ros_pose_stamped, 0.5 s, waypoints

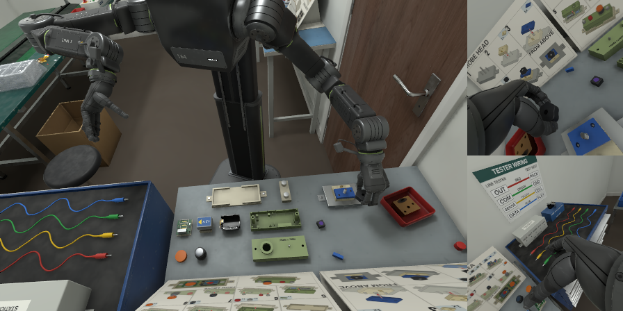R 480 -63 1190, 39 71 -58, 75 -61 -24, 81, tips 13 -10 103, 18 89 104, 3 90 105, -11 90 102, -24 88 86. L 280 577 896, 0 1 -100, -88 -48 0, 31, tips 12 -17 104, 20 -60 105, 5 -61 105, -8 -35 49, -18 -34 44. Base. Camera 745 453 1563, -55 -35 -76, -40 91 -13
right_pose: {position: {x: 0.4801, y: -0.0635, z: 1.1904}, orientation: {x: -0.824, y: -0.333, z: -0.354, w: 0.291}}
right_gripper: {position: 0.0806}
right_thumb: {thumb_x: 0.0125, thumb_y: -0.0104, thumb_z: 0.1033}
right_index: {index_x: 0.0178, index_y: 0.0890, index_z: 0.1043}
right_middle: {middle_x: 0.0033, middle_y: 0.0896, middle_z: 0.1053}
right_ring: {ring_x: -0.0106, ring_y: 0.0899, ring_z: 0.1022}
right_little: {little_x: -0.0237, little_y: 0.0878, little_z: 0.0858}
left_pose: {position: {x: 0.2801, y: 0.5768, z: 0.8960}, orientation: {x: -0.859, y: 0.512, z: 0.001, w: 0.003}}
left_gripper: {position: 0.0313}
left_thumb: {thumb_x: 0.0123, thumb_y: -0.0167, thumb_z: 0.1044}
left_index: {index_x: 0.0198, index_y: -0.0603, index_z: 0.1052}
left_middle: {middle_x: 0.0050, middle_y: -0.0608, middle_z: 0.1052}
left_ring: {ring_x: -0.0084, ring_y: -0.0350, ring_z: 0.0486}
left_little: {little_x: -0.0181, little_y: -0.0339, little_z: 0.0435}
base: {forward: 0.0000, left: 0.0000, turn_left: 0.000}

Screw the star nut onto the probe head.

right_pose: {position: {x: 0.4804, y: -0.0641, z: 1.1903}, orientation: {x: -0.825, y: -0.332, z: -0.354, w: 0.291}}
left_pose: {position: {x: 0.2483, y: 0.5320, z: 0.8850}, orientation: {x: -0.859, y: 0.513, z: 0.000, w: -0.001}}
left_gripper: {position: 0.0166}
left_thumb: {thumb_x: 0.0135, thumb_y: -0.0325, thumb_z: 0.1009}
left_index: {index_x: 0.0188, index_y: -0.0518, index_z: 0.1031}
left_middle: {middle_x: 0.0049, middle_y: -0.0532, middle_z: 0.1027}
left_ring: {ring_x: -0.0084, ring_y: -0.0357, ring_z: 0.0474}
left_little: {little_x: -0.0179, little_y: -0.0344, little_z: 0.0429}
base: {forward: -0.0001, left: 0.0001, turn_left: 0.000}
